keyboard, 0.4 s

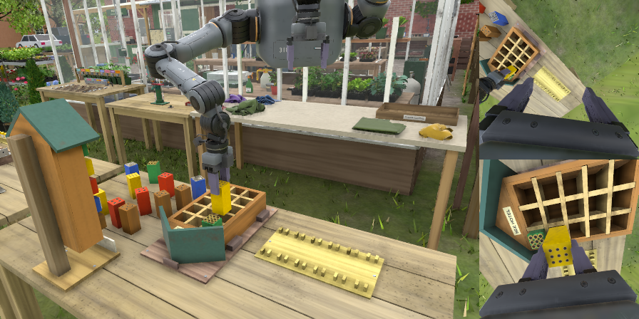R -82 465 918, 0 100 0, 54 0 84, 43. L 206 130 1077, 0 100 0, 100 0 5, 94. Base. Camera 657, -2 38 93, 100 5 0

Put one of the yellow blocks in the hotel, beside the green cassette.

R> d3 f6 s7 x10
